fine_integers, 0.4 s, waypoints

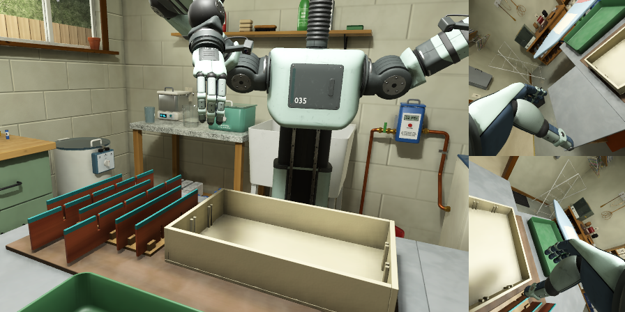R 531 -203 259, 0 0 -100, 96 28 0, 67, tips 13 -1 105, 18 79 106, 3 79 105, -10 79 102. L 468 282 312, 0 0 -100, -100 1 0, 81, tips 13 10 103, 18 -89 104, 3 -89 105, -11 -90 102. Base. Camera 1095 -84 334, -96 -14 -25, -15 99 3
53113,-20305,25909,18906,25078,-9,6697,1280,-62,10462,1764,7864,10558,336,7926,10525,-1046,7938,10223,46827,28160,31245,22152,-22263,-17,8060,1262,1030,10332,1773,-8899,10427,338,-8948,10526,-1055,-9013,10209,0,0,0

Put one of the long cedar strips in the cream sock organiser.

52361,-24633,22761,15221,27484,-5,3401,1273,1786,10447,1763,6089,10548,338,6054,10528,-1045,6177,10223,46818,28170,31243,22151,-22258,-25,8060,1262,1030,10332,1773,-8899,10427,338,-8948,10526,-1055,-9013,10209,1,-3,0
